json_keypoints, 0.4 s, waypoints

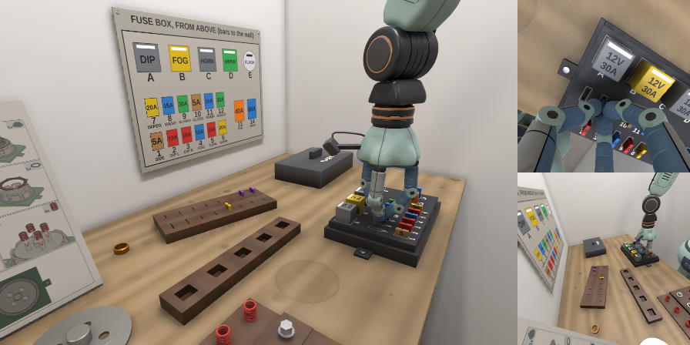R 259 -178 56, 0 0 -100, -21 -98 0, 1, tips 0 -11 146, 6 4 144, -6 4 144. Base. Camera 241 308 282, 44 -84 -31, -89 -45 -4
{"arm": {"points": [259.2, -178.3, 175.9, 261.6, -168.0, 56.0, 257.3, -188.1, 55.9], "thumb": [0.0, -10.7, 146.1], "index": [5.7, 4.1, 144.3], "middle": [-5.7, 4.2, 144.1]}, "base": [0.0, 0.0, 0.000]}

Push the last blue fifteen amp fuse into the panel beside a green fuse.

{"arm": {"points": [259.3, -178.1, 161.7, 264.0, -157.4, 41.8, 255.3, -198.5, 41.7], "thumb": [0.0, 17.3, 127.1], "index": [-14.3, -14.9, 125.3], "middle": [14.2, -14.4, 125.6]}}
